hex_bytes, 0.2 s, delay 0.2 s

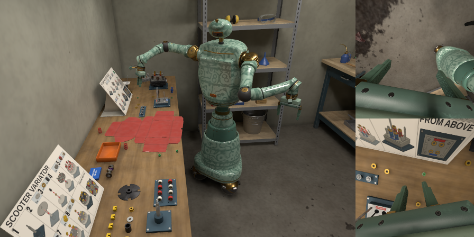R -355 698 2007, -20 97 -10, -45 0 89, 34. L 681 749 1439, 0 100 0, -76 0 65, 110. Base. Camera 832, -2 46 89, 100 4 0

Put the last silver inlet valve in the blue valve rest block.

8488668497E381D895AFD800800800800800800000800800800
